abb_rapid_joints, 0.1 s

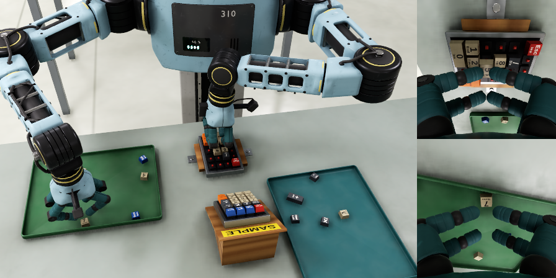R joints 85 54 -89 92 88 -90 105, 498 -284 24, -7 -3 -100, 39 -92 0, 14, tips 19 -15 109, 19 15 109, -19 15 109, -19 -15 109. L joints 89 26 -94 129 -96 83 114, 294 8 41, 2 -8 -100, 98 18 0, 5, tips 19 10 110, 19 -11 109, -19 -8 108, -19 8 108. Torso joints 656. Base. Camera 1044 -3 781, -72 -1 -70, -1 100 0
T_ROB_R: MoveAbsJ [84.6,53.8,-89.5,91.5,87.7,-90.4,104.8], vmax, fine, tool0;
T_ROB_R: g_MoveTo 14.1;
T_ROB_R: Set_thumb [18.6,-15.3,109.2];
T_ROB_R: Set_index [18.6,15.0,109.1];
T_ROB_R: Set_middle [-18.6,15.1,109.0];
T_ROB_R: Set_ring [-18.6,-14.7,109.2];
T_ROB_L: MoveAbsJ [89.3,25.6,-94.1,129.0,-95.7,82.5,114.2], vmax, fine, tool0;
T_ROB_L: g_MoveTo 5.5;
T_ROB_L: Set_thumb [18.6,10.5,109.5];
T_ROB_L: Set_index [18.6,-11.2,109.4];
T_ROB_L: Set_middle [-18.6,-8.3,107.9];
T_ROB_L: Set_ring [-18.6,8.0,107.7];
Set_torso [655.9];
Set_base [0.0,0.0,0.0];

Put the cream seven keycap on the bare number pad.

T_ROB_R: MoveAbsJ [83.7,54.0,-89.8,91.7,86.9,-89.0,103.4], vmax, fine, tool0;
T_ROB_R: g_MoveTo 14.5;
T_ROB_R: Set_thumb [18.5,-15.0,108.6];
T_ROB_R: Set_index [18.6,15.3,109.3];
T_ROB_R: Set_middle [-18.6,15.2,109.0];
T_ROB_R: Set_ring [-18.6,-14.2,108.6];
T_ROB_L: MoveAbsJ [88.5,25.7,-94.9,128.3,-96.4,81.9,113.5], vmax, fine, tool0;
T_ROB_L: g_MoveTo 0.0;
T_ROB_L: Set_thumb [18.6,8.5,108.5];
T_ROB_L: Set_index [18.6,-8.2,107.3];
T_ROB_L: Set_middle [-18.6,-8.0,107.9];
T_ROB_L: Set_ring [-18.6,8.2,107.9];
Set_base [0.1,0.0,0.0];
